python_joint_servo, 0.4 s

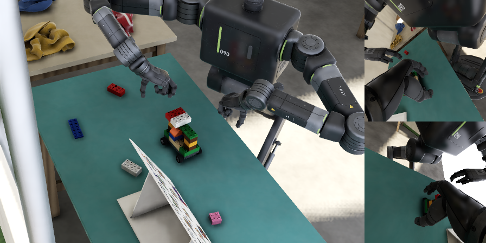R joints 94 67 -96 127 122 -75 -78, 264 -197 152, 0 0 -100, -67 75 0, 77, tips 15 1 124, 24 92 125, 6 93 125, -10 40 65, -21 39 59. L joints 80 53 -83 140 100 -61 -31, 219 81 153, 0 0 -100, 41 91 0, 44, tips 15 -17 124, 23 -76 126, 7 -77 125, -10 -40 66, -21 -40 59. Torso joints 260. Base. Camera 1445 511 1341, -65 -33 -69, -52 85 8
right.servo_j([1.633, 1.162, -1.672, 2.214, 2.134, -1.309, -1.358])
right.gripper.move(0.077)
right.move_thumb(0.015, 0.001, 0.124)
right.move_index(0.024, 0.092, 0.125)
right.move_middle(0.006, 0.093, 0.125)
right.move_ring(-0.010, 0.040, 0.065)
right.move_little(-0.021, 0.039, 0.059)
left.servo_j([1.400, 0.919, -1.442, 2.451, 1.745, -1.072, -0.542])
left.gripper.move(0.044)
left.move_thumb(0.015, -0.017, 0.124)
left.move_index(0.023, -0.076, 0.126)
left.move_middle(0.007, -0.077, 0.125)
left.move_ring(-0.010, -0.040, 0.066)
left.move_little(-0.021, -0.040, 0.059)
torso.move(0.260)
base.move(0.000, 0.000, 0.000)

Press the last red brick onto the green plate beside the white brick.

right.servo_j([1.539, 1.579, -1.723, 2.230, 2.070, -1.264, -1.483])
right.move_thumb(0.015, 0.000, 0.124)
right.move_ring(-0.010, 0.040, 0.066)
left.servo_j([1.404, 0.919, -1.439, 2.453, 1.749, -1.074, -0.539])
torso.move(0.259)
